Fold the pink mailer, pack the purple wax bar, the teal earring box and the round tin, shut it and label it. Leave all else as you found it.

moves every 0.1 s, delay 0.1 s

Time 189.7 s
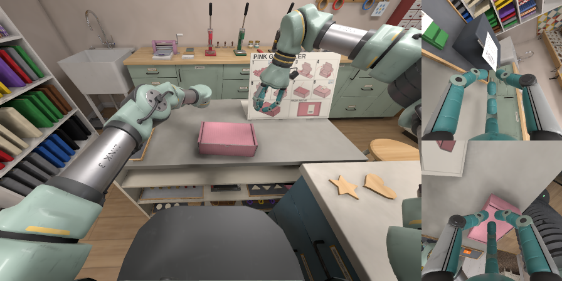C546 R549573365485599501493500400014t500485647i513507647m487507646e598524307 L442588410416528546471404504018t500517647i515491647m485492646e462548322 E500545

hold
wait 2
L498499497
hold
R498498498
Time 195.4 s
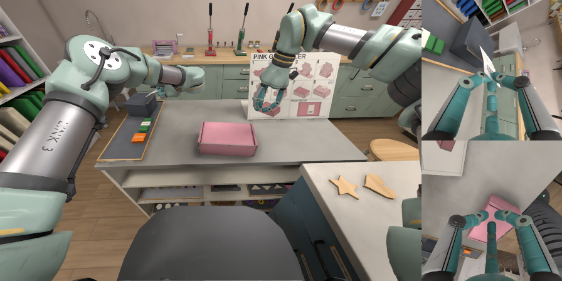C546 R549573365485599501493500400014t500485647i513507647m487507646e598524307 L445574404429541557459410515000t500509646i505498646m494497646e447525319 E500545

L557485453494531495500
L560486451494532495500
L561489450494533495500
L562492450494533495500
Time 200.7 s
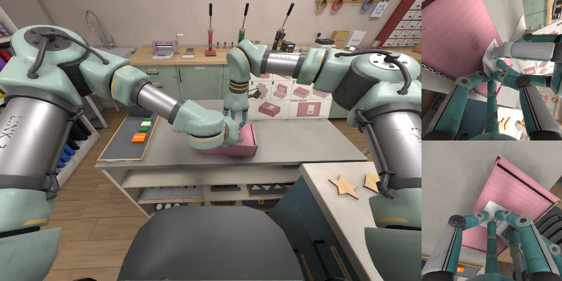C546 R523590359499600498492498400013t500486646i513507647m487507646e580530317 L522588344540565564506428569004t500513647i507496646m491495646e435521317 E500545

Lt500501500i510495501m497498500
L499499499i507496501
Rt500497501 Li505498501
hold
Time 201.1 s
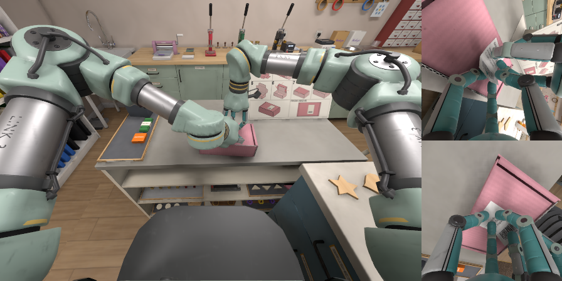C546 R523590359499600498492498400014t500486646i513508647m487507646e580530317 L522588344540566564506428569016t500515647i515491646m487493646e435521317 E500545

L500500497i501500501
L499499492498500500500
Rt500496502 L498498486496500500500i500501501
L497496482492500500500i499501501
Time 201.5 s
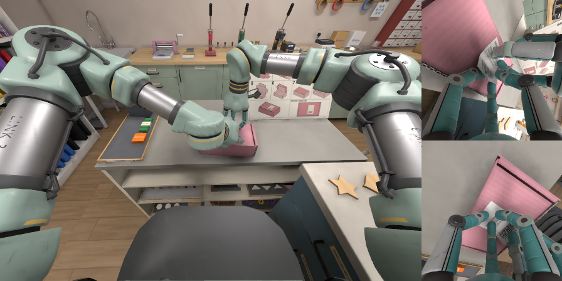C546 R523591359499600498492498400014t500486646i514508647m487507646e580530317 L522588344540566564506428570018t500515647i517490647m487493646e435521317 E500545

L496493479488500501500t500502500i498500500m499499501
Ri500499500 L493488480485499503500i497499499
R500500498 L489483485483498505500t500504500i500498499m496498500
R500495496498500500500 L481480492483497506500t500506500i504496499m494497500e481482488
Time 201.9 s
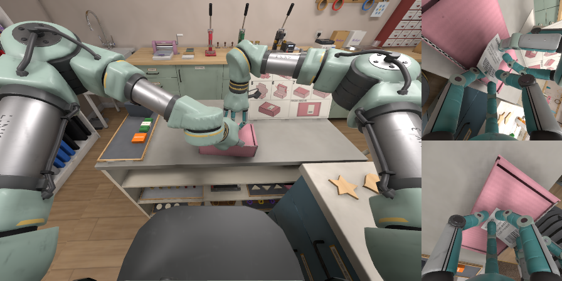C546 R523590359499600498492498400014t500485646i513508646m487507646e580530317 L520587338539573557507437577018t500517647i517491648m486492647e433519316 E500545

R499489491496500500500 L472478499482497506500i505496499e473483486
R498488481495500500500 L462477505483498505500
R497490471495500500500t500501499 L454476509483498505500t500503500i505497499m497498500
R497497470499500500500t500502499 L448477512485499505500t500511500i512493499m491494500
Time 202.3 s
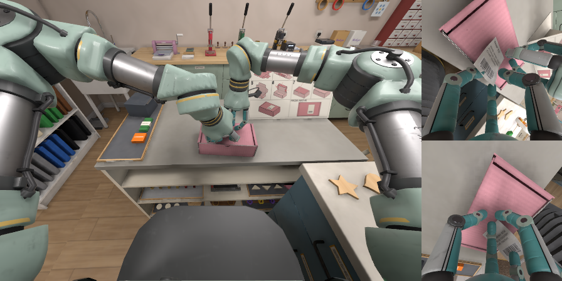C546 R523588356499600495492495400016t500482648i513508646m487507646e580528316 L512581337531585542508453588029t500522647i520488646m481489647e426513312 E500545

R498504475503500500500t500502499 L445478514486499505500t500519500i520489499m484490500
R499507485505500500500 L442479516487499506500t500520500i524487498m483490500
R500508492504500500500t500501500 L439480518487498506500i520489498
R500506496503500500500 L434481520488498506500i514493498
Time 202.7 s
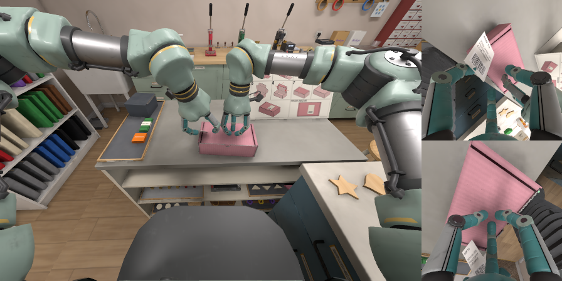C546 R523589348499600496492496400015t500484647i513508646m487507646e584528315 L495574341526592529508468594064t500539647i537478646m468481647e412512306 E500545

R500504498503500500500 L435482520488499506500i507496499
L451486515i502499500
R500498499t500496500i504502500m496502500 Li498501501
R502489498t500485499i511506500m489507500 Li495503502
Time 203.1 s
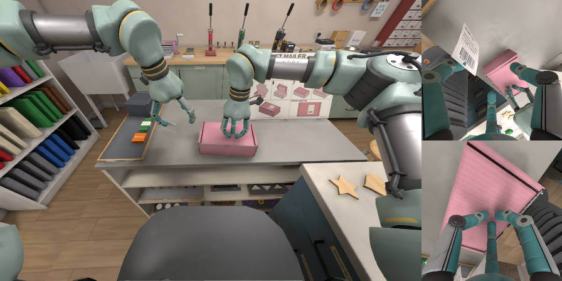C546 R523591348499600499492499400014t500485647i513508646m487507646e586529315 L475569347520597517508481598082t500545647i550471644m462478647e403511300 E500545

R505478498t500492500i503502500m497502500 L498498500i493504502
R514469498t500491500i508505500m492505500 Li492504502
R525465496t500489500i512507500m488507500 Li493504501
R544463494t500481500i519511500m480511500 Li494503501
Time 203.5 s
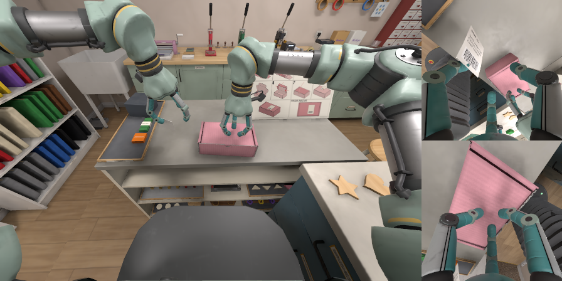C546 R524586348499600500492500400031t500474646i519511646m481511646e586526314 L472568348519597515509483598078t500545647i544475646m462478647e402511300 E500545

R562463492t500484500i516509500 Li495503501
R584463490
R594465488
R573474490i502501500 Li499501500
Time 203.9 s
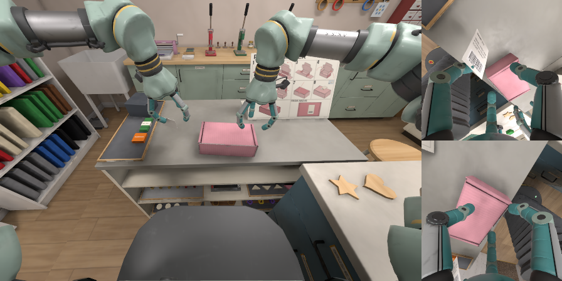C546 R542574346499600500492500400071t500456647i537521647m462521646e600520305 L472568348519597516509483598073t500545647i538478647m462478647e402511300 E500545

R542485493
hold
Li501500499
Li501499499
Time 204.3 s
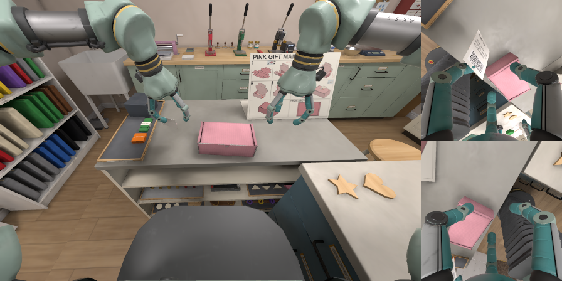C546 R560568344499600500492500400074t500455647i539522647m461522646e610517295 L472568348519597516509482598072t500545647i537479647m462478647e402511300 E500545

Li502499499
Li502499500
hold
Li501499500
